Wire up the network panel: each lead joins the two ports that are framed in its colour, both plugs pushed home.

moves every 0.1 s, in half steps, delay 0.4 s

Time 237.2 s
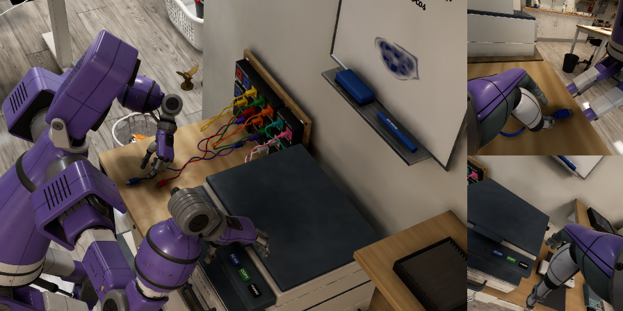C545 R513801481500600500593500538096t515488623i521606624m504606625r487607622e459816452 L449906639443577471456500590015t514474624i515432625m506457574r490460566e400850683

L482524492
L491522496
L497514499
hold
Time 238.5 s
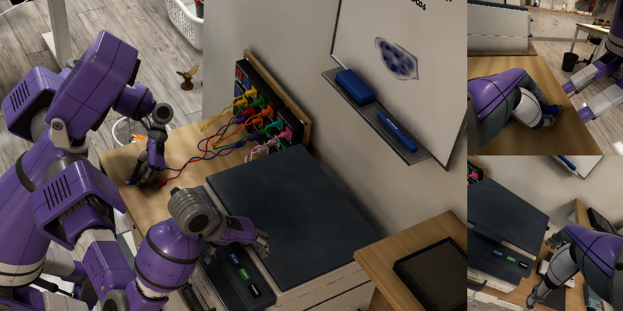C545 R513801481500600500593500538096t515488623i521606624m504606625r487607622e459816452 L442912635443577471455500589010t516471624i515436626m506457574r490460566e395850684

Lt500489497i502511496m500500499r500500499
Lt501478491i504522490m500500497r500500497
Lt502469486i505529484
Li505528486m500500497r500500497
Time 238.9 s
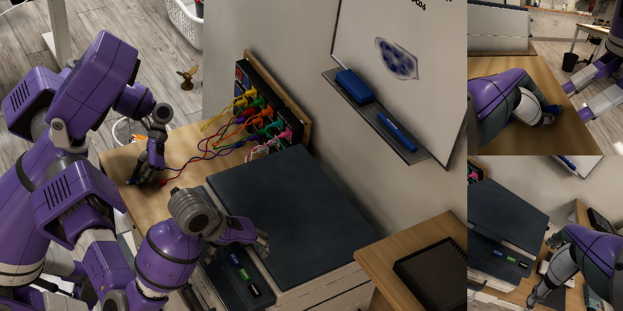C545 R513801481500600500593500538096t515488623i521606624m504606625r487607622e459816452 L442912635443577471455500589005t516469625i516441626m506457574r490460566e395850684

Li505529486m500500497r500500497
Lm500500497
Li505529485m500500497r500499497
hold
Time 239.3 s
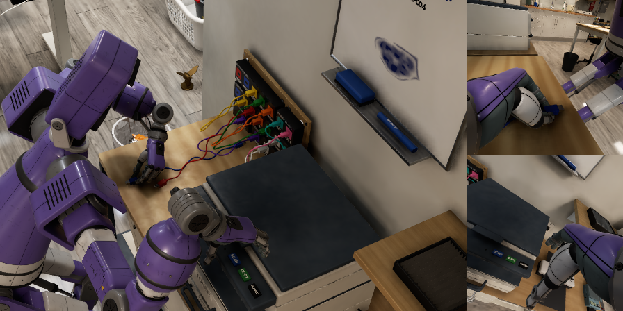C545 R513801481500600500593500538096t515488623i521606624m504606625r487607622e459816452 L442912635443577471455500589003t517467624i517443625m506456571r490460563e395850684

Lm500500497r500499497
L502488499
L504460500m500500497r500499498
L509428500503496496500t502473489i505526487
L510402497506492490500t501481493i503519492m500499498r500499499
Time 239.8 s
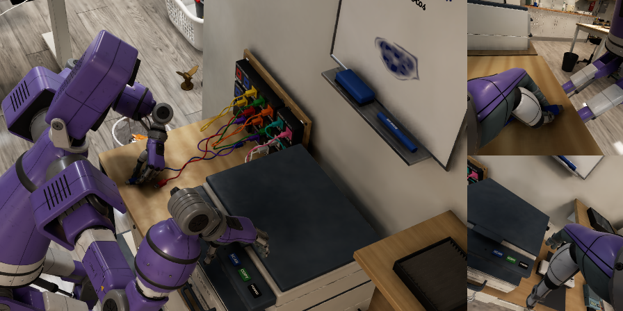C545 R513801481500600500593500538096t515488623i521606624m504606625r487607622e459816452 L442912635443577471455500589002t516467624i516443625m506456567r490459559e395850684

L512384493508486485500t501486496i502514495m500499498r500499499
L514376488509484484500t501485495i503515494
L516368487509482484500t502481494i504519493e467438515
L516370487509482484500t502478492i504521491e474442511
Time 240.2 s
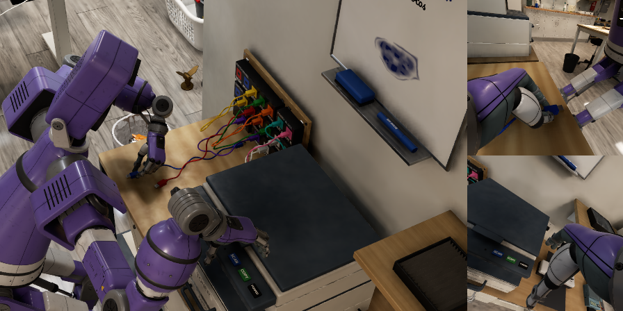C545 R513801481500600500593500538096t515488623i521606624m504606625r487607622e459816452 L443902635445578471454500589003t516467624i516442625m506456564r490458556e393847685

L516370487511482483500t503475491i503524489e481450508
L516372487511482483500t504473489i501527486e491458505
L515376490510482488500t506471487i503530484
L512388493503480494500
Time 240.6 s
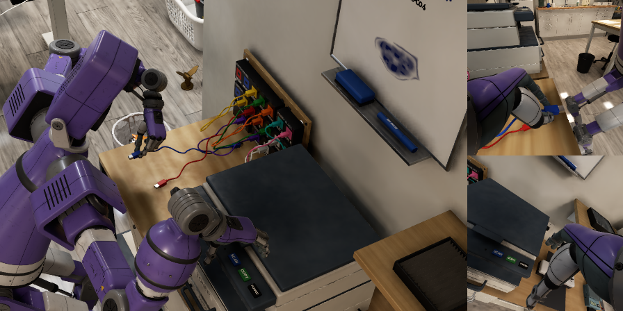C545 R513801481500600500593500538096t515488623i521606624m504606625r487607622e459816452 L447873633460587472442500582003t515467624i520442626m507455562r490457556e385832689

L512392493499480498500i505529485
L511392494500478500500
L512396496500480500500
L513402495500480500500e532470501
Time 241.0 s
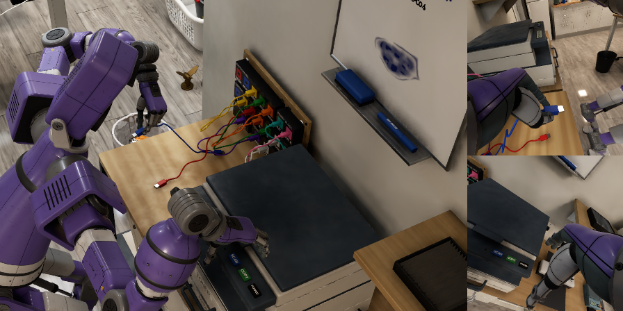C545 R513801481500600500593500538096t515488623i521606624m504606625r487607622e459816452 L451851631471592474433500575003t515467624i516442626m507455562r490457556e384826690

L519422497498472501500
L524456498498462501500
L528492501498452501500
L530516505500442500500
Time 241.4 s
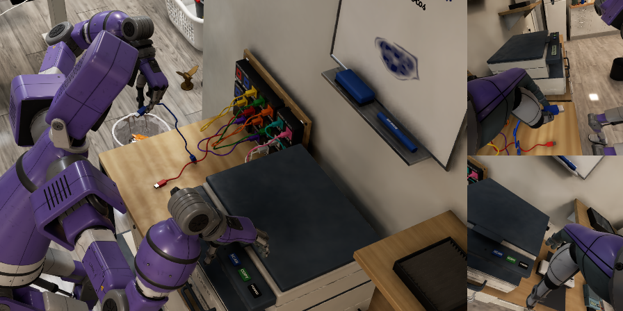C545 R513801481500600500593500538096t515488623i521606624m504606625r487607622e459816452 L453829630476592470423500564003t516467624i517442626m507455562r490457556e389821690

L533538507500438500500t505474489i505526487
L540554508499438498500t505472488i505528486
L546566510499444498500t505470487i506529485
L547570511500456500500t503470487
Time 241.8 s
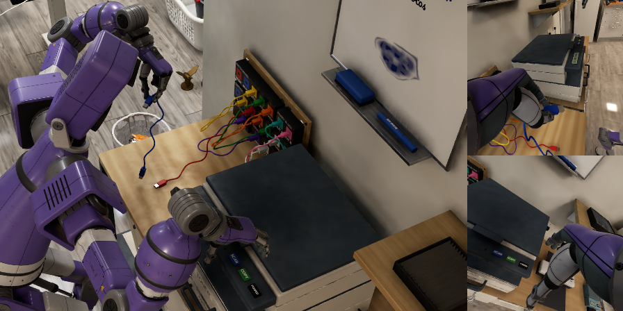C545 R513801481500600500593500538096t515488623i521606624m504606625r487607622e459816452 L459821629485592464408500539003t516467624i517442626m507455562r490457556e391817690

L544566515500468500500
L543550520502478499500
L544538531507476501500
L546536544513462502500
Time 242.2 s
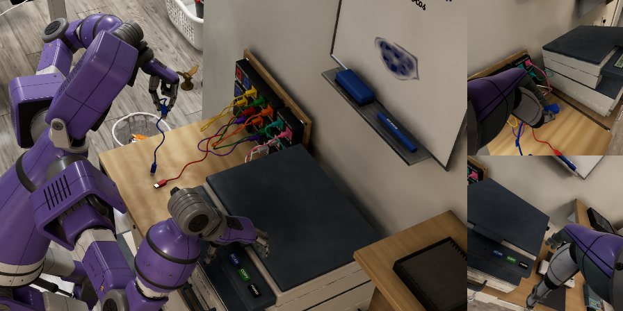C545 R513801481500600500593500538096t515488623i521606624m504606625r487607622e459816452 L469835631502592461400500494003t518467624i516442625m507455562r490457556e387819690

L547538554516448505500e540506499
L546538566516440505500e544506497
L540536571514436506500t501470487m500500501e545504494
L535536570510436506500
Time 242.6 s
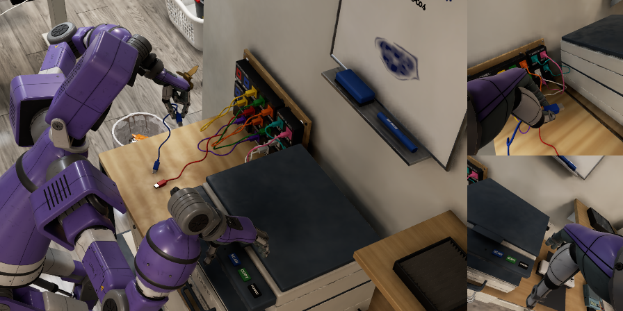C545 R513801481500600500593500538096t515488623i521606624m504606625r487607622e459816452 L477843637508593464402500478003t518467624i516442625m507455562r490457556e390822690

L531532567507436505500
L529532564505434504500
L525528559500436500500
L525528559497436495500
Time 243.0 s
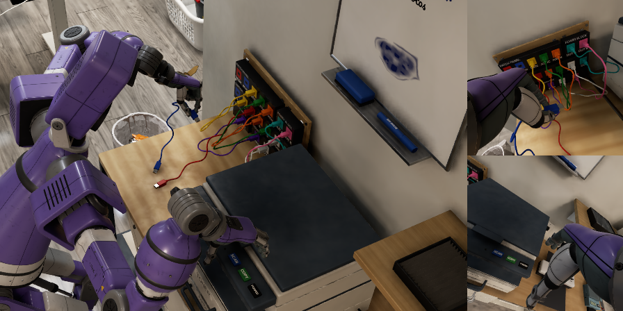C545 R513801481500600500593500538096t515488623i521606624m504606625r487607622e460816453 L487852652517597480423500436003t518467624i516442625m507455563r490457556e400823689

L525530559496436488500e531516490
L524530558496438484500e527516490
L524528558497440481500e523516492
L523530556499442478500
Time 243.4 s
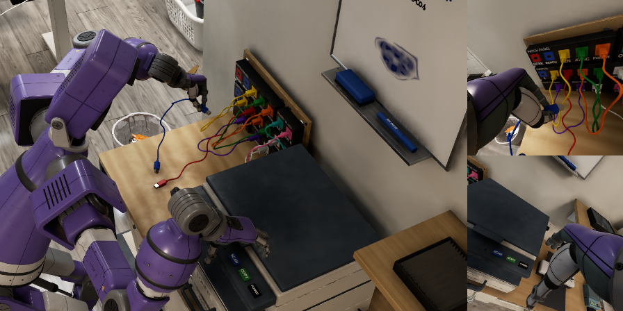C545 R513801481500600500593500538096t515488623i521606624m504606625r487607622e460816453 L493858665524597489459500409003t518467624i516442625m507455563r490457556e409827687

L524530558502444474500
L525532559505444470500
L528532557506448472500t500474489i505526487
L531532554507454476500t501472488i506528486
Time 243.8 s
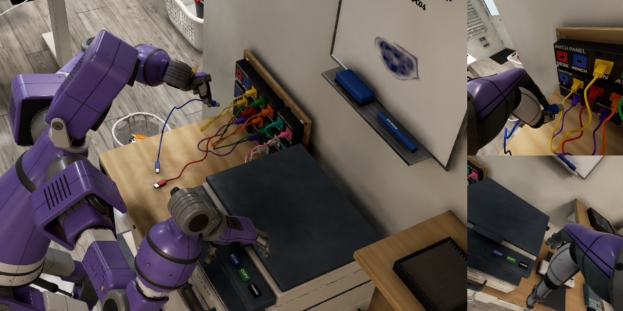C545 R513801481500600500593500538096t515488623i521606624m504606625r487607622e460816453 L498863676536593498497500400003t518467624i516442625m507455563r490457556e413829686

L532528544507466483500t501471487i506529485
L533526532506480490500
L529520521503490494500e522506486
Le512498493
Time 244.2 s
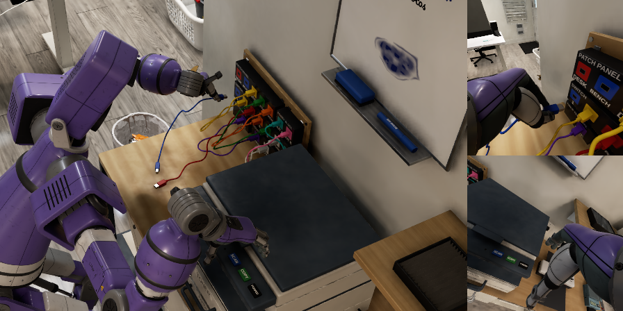C545 R513801481500600500593500538096t515488623i521606624m504606625r487607622e459816452 L505870691552583521538499407003t517467624i516442625m507455563r490457556e420837682

Lt501474489i505527487
Lt500482493i503519492m500500499
Lt500487496i502514495
hold
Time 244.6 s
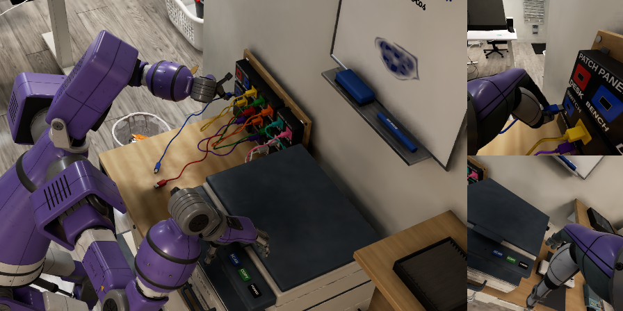C545 R513801481500600500593500538096t515488623i521606624m504606625r487607622e459816452 L511874696554580528547500412003t516467624i516442625m507455563r490457556e425839679

hold
L500500500
L504500503
L508502507
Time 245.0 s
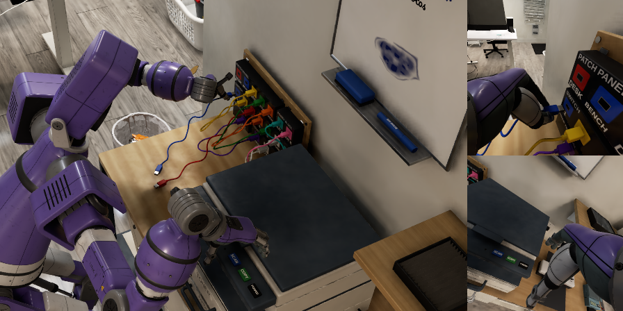C545 R513801481500600500593500538096t515488623i521606624m504606625r487607622e460816453 L510874696554580528547500412004t515468624i516442626m507455562r490457556e425838679

L514500509
L514500509
L510500506
L509500504
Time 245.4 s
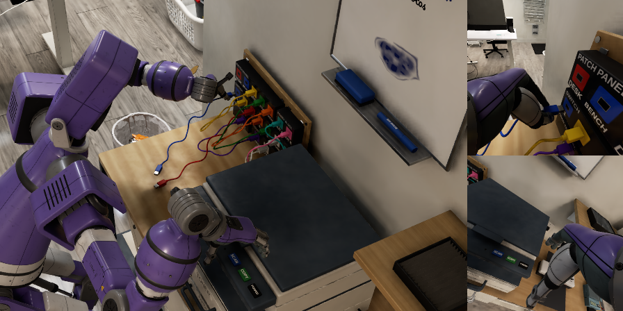C545 R513801481500600500593500538096t515488623i521606624m504606625r487607622e460816453 L511874696554580528547500412004t515468624i516442625m507455562r490457556e425838679

L508500502
L505500502t502485495m500500501
Lt503482494i503517493
Lt504479493i504520492
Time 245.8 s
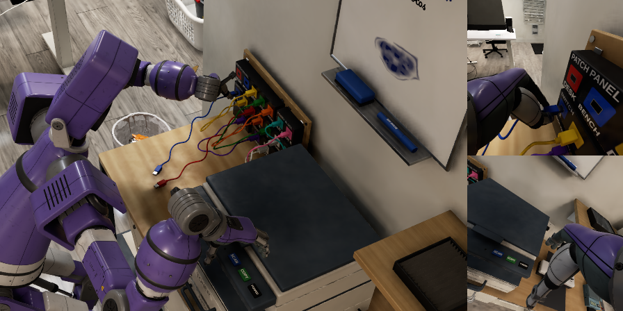C545 R513801481500600500593500538096t515488623i521606624m504606625r487607622e460816453 L513874698554580528547500412004t515468624i516442626m507455562r490457556e427838678

Lt504476491i504523490
Lt504469486i505530484
Lt504466483i503534480
L505500497500496500500
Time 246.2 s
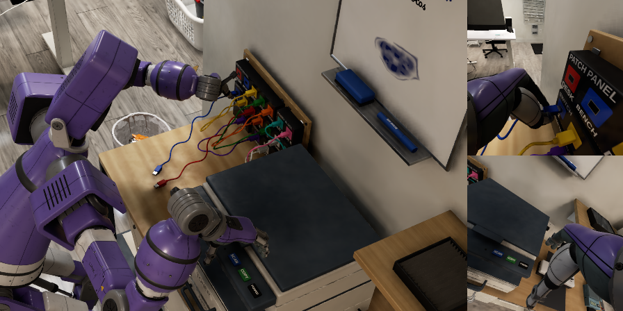C545 R513801481500600500593500538096t515488623i521606624m504606625r487607622e460816453 L514874698554580528547500412003t516467624i517442626m507455563r490457556e427838678

L508500498500492500500t505473488i505528486m500500499
L511500499500490500500
L512500501500490500500t505470486i506532483
L514500501500490500500t506466484i507534481
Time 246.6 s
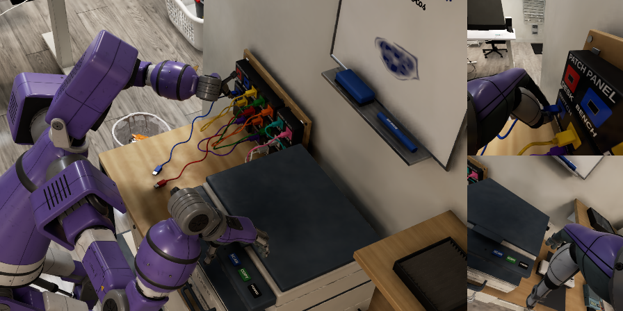C545 R513801481500600500593500538096t515488623i521606624m504606625r487607622e460816452 L514874698553580529548500412002t515466624i516442626m507455563r490457556e428839677

L515500503502488499500m500500501
L515500503502490499500
L515500503500492500500
L516500505499494498500
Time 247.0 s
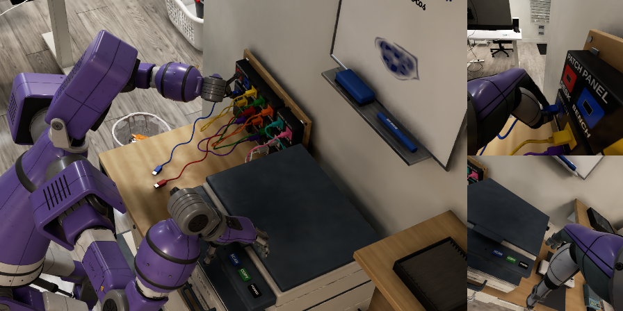C545 R513801481500600500593500538096t515488623i521606624m504606625r487607622e460816453 L515874698551580532553500415002t515466624i516442625m507455562r490457556e431839675

L519502506
hold
L515500503t507468484
hold
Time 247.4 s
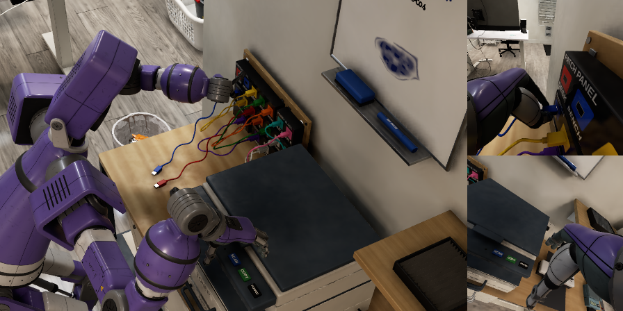C545 R513801480500600500593500538096t515488623i521606624m504606625r487607622e460816453 L517874698548580536560500420002t513465623i516441626m507455563r490457556e436839672

hold
hold
L503502505502520499500
L493502504502534499500t507477490i506529487
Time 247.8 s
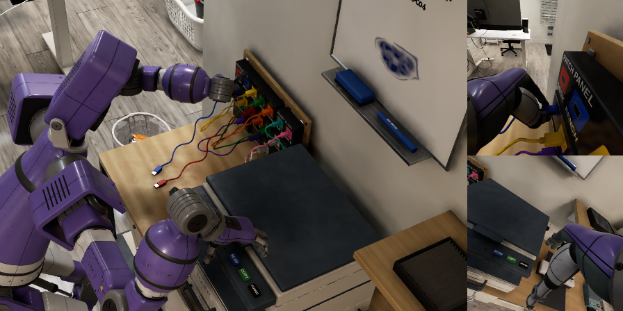C545 R513801480500600500593500538096t515488623i521606624m504606625r487607622e460816453 L517874698548580536560500420001t511464623i516440626m507455563r490457556e436839671

L493502504500526500500t502492498i502510497e460494531
Lt498499499i500499500
Lt497499499i500498500
Lt498500499i500498500
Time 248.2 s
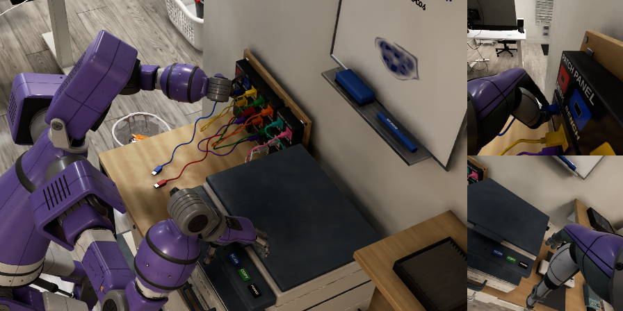C545 R513801480500600500593500538096t515488623i521606624m504606625r487607622e459816452 L517874698551580533554500416001t511464623i516440626m507455563r490457556e435839673

L498500501t498501500i499498500
Lt499504500i499494500m500500502r500501502
Lt502506501i499495500m500500504r500501505
Lt504505501i500498500m500500505r500503506
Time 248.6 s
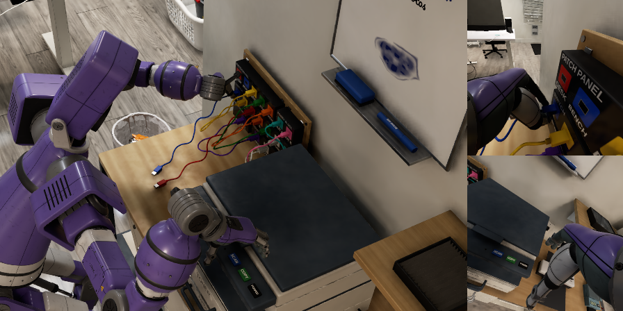C545 R513801480500600500593500538096t515488623i521606624m504606625r487607622e459816452 L517874699553580528547500412005t511467623i516438626m507455563r490457556e430838676

Lt503502501m500503505r500502506
Lt502500500i500501499m500502505r500501505
Lm499500505
Lt501500500r500500502
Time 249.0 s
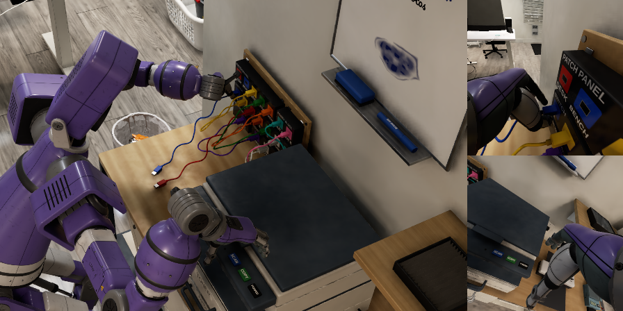C545 R513801481500600500593500538096t515488623i521606624m504606625r487607622e459816452 L516874699553580528547500412013t512472624i515433626m507455566r490458559e429838677

Lm500500502
Lm500500502
L497498499t500501500i500499500
L486480491500504500500
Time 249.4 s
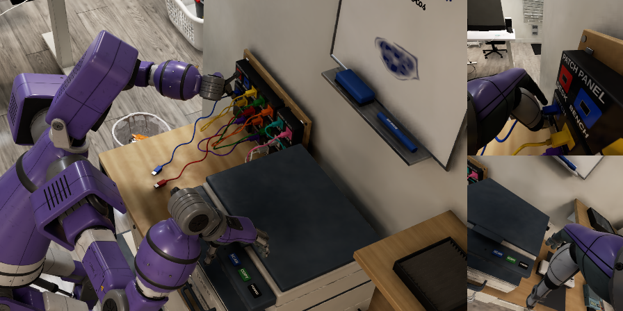C545 R513801481500600500593500538096t515488623i521606624m504606625r487607622e459816452 L516874699553580528547500412013t515473624i515433625m506457573r490460565e429838677

L471462479499512503500
L455460463498530508500
L447470451495548512500
L444480446495558516500e417476540
L448486444498562517500e419470534
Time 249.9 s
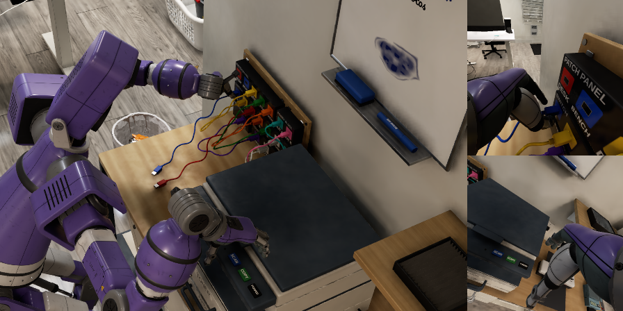C545 R513801481500600500593500538096t515488623i521606624m504606625r487607622e459816452 L515871697554580527545500411014t514474624i515432625m506457574r490460566e428838677

L453488446500564516500e419476527
L458490450499564514500e424482520
L459490454500564513500e429478515
L460490455504564512500
